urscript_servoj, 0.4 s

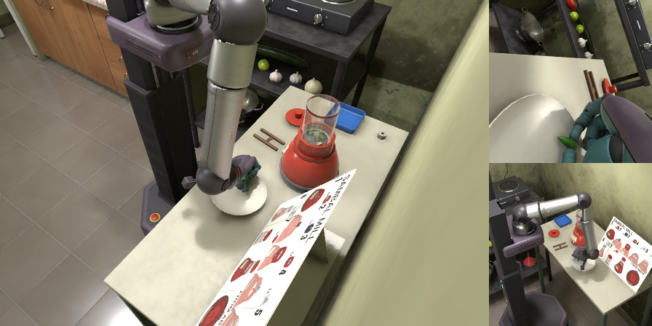R joints 22 81 -16 91 -120 -67 -34, 379 -88 5, 30 31 -90, -54 84 11, 3, tips 17 34 106, 18 61 108, 7 43 74, -10 40 66, -22 39 59. Torso joints 847. Base. Camera 738 -569 803, -40 51 -77, 79 62 0
servoj([0.3903, 1.4121, -0.2818, 1.5811, -2.0880, -1.1773, -0.5971])
rq_move(247)
set_thumb([0.017, 0.034, 0.106])
set_index([0.018, 0.061, 0.108])
set_middle([0.007, 0.043, 0.074])
set_ring([-0.010, 0.040, 0.066])
set_little([-0.022, 0.039, 0.059])
set_torso([0.847])
set_base([0.000, 0.000, 0.0000])

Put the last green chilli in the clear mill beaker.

servoj([0.3869, 1.4139, -0.2820, 1.5831, -2.0853, -1.1646, -0.6027])
rq_move(254)
set_index([0.019, 0.056, 0.108])
set_middle([0.006, 0.044, 0.074])
set_little([-0.021, 0.039, 0.060])
set_base([0.000, 0.000, -0.0001])
